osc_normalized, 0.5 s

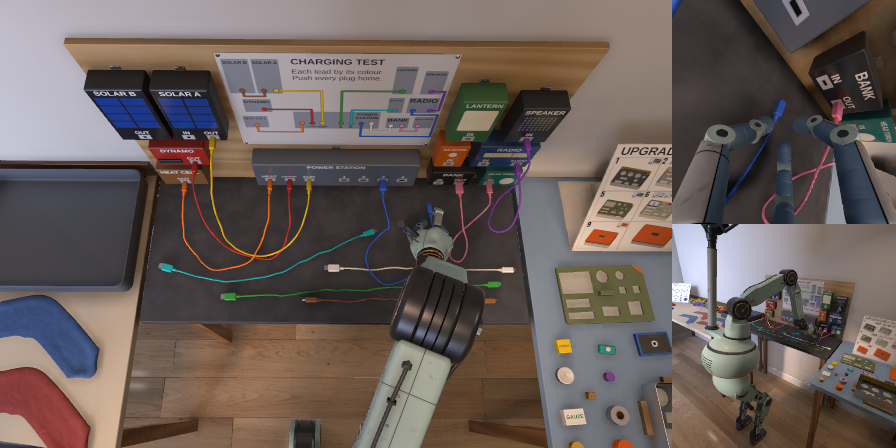R 611 -177 801, 80 -14 -59, 13 -91 39, 27, tips 0 -22 147, 18 10 146, -19 11 147. Base. Camera 178 31 1877, 35 2 -94, 9 -100 1

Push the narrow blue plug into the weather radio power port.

[-0.017, -0.003, 0.014, 0.003, -0.002, -0.043, 0.60, 0.000, 0.000, 0.000, 0.000, 0.000, 0.000, 0.000, 0.000, 0.000, 0.000, 0.000, 0.000]
